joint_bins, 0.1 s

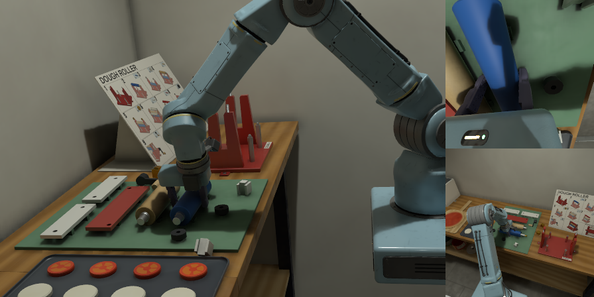R joints -34 38 -17 103 -20 54 -81, 534 145 26, 0 -26 -97, -100 -1 0, 56. Torso joints 497. Base. Camera 189 1203 469, 25 -93 -29, -97 -23 -11

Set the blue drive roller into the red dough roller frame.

128 128 128 128 128 128 128 124 128 128 128 128
